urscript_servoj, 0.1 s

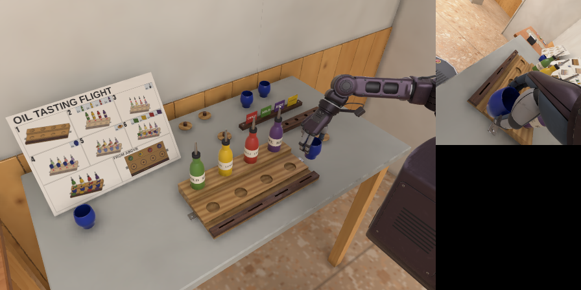R joints 74 58 -81 106 109 -63 -51, 434 -140 104, -1 0 -100, -3 100 0, 44, tips 12 11 104, 20 68 105, 5 67 105, -8 34 49, -17 32 44. Torso joints 671. Base. Camera -26 515 766, 63 -41 -66, -55 -83 0
servoj([1.2939, 1.0058, -1.4067, 1.8458, 1.9006, -1.1074, -0.8966])
rq_move(116)
set_thumb([0.012, 0.011, 0.104])
set_index([0.020, 0.068, 0.105])
set_middle([0.005, 0.067, 0.105])
set_ring([-0.008, 0.034, 0.049])
set_little([-0.017, 0.032, 0.044])
set_torso([0.671])
set_base([0.000, 0.000, 0.0000])

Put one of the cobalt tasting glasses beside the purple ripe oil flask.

servoj([1.3128, 0.8852, -1.4680, 1.7895, 1.8169, -1.0068, -0.7623])
rq_move(163)
set_thumb([0.014, 0.024, 0.103])
set_index([0.020, 0.062, 0.105])
set_middle([0.005, 0.061, 0.104])
set_ring([-0.009, 0.035, 0.047])
set_little([-0.017, 0.033, 0.044])
set_torso([0.670])
set_base([0.000, 0.000, 0.0002])
